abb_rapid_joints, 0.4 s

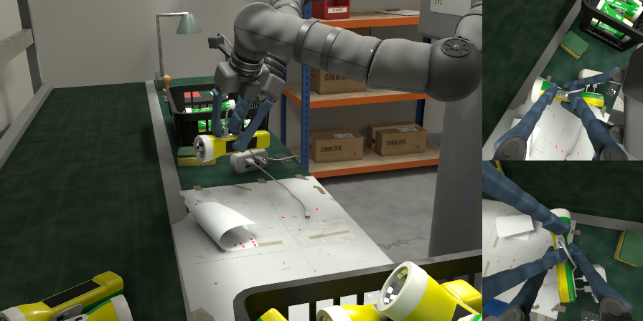R joints 83 5 -105 81 -143 66 47, 628 115 109, 49 23 -84, 43 -90 0, 27. L joints 56 32 -52 84 -135 91 -54, 649 122 145, 22 -44 -87, -91 -42 -2, 24. Camera 739 1154 456, -11 -93 -35, -99 13 -3
T_ROB_R: MoveAbsJ [82.9,5.4,-104.5,80.7,-143.4,66.0,46.8], vmax, fine, tool0;
T_ROB_R: g_MoveTo 26.6;
T_ROB_L: MoveAbsJ [56.2,31.9,-51.8,83.6,-135.3,90.8,-54.1], vmax, fine, tool0;
T_ROB_L: g_MoveTo 23.6;

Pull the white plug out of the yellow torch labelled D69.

T_ROB_R: MoveAbsJ [83.0,5.5,-104.5,80.9,-143.7,66.0,47.0], vmax, fine, tool0;
T_ROB_R: g_MoveTo 0.0;
T_ROB_L: MoveAbsJ [56.1,31.9,-51.8,83.4,-135.3,90.8,-54.2], vmax, fine, tool0;
T_ROB_L: g_MoveTo 0.0;
